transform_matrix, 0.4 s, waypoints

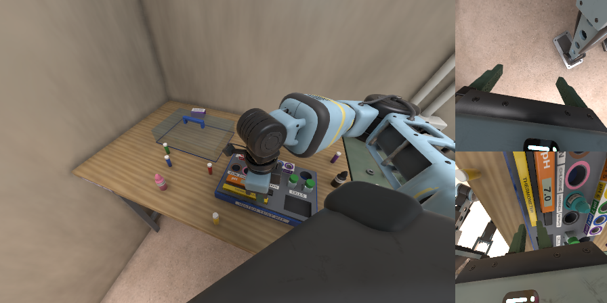R 340 -221 889, -12 -12 -99, 66 -75 1, 22. L 1 290 350, 33 -2 -94, -63 -75 -21, 110. Base. Camera 200 -39 1268, 62 -33 -71, -48 -88 0
right matrix: 0.738 0.664 -0.122 0.340 0.654 -0.748 -0.115 -0.221 -0.168 0.005 -0.986 0.889; gripper: 0.022
left matrix: 0.702 -0.629 0.334 0.001 -0.661 -0.750 -0.021 0.290 0.264 -0.206 -0.942 0.350; gripper: 0.110
base: 0.000 0.000 0.000

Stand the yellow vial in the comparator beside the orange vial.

right matrix: 0.555 0.831 -0.038 0.351 0.830 -0.557 -0.037 -0.133 -0.052 -0.011 -0.999 0.901; gripper: 0.033
left matrix: 0.702 -0.629 0.334 0.001 -0.661 -0.750 -0.022 0.290 0.264 -0.205 -0.942 0.350
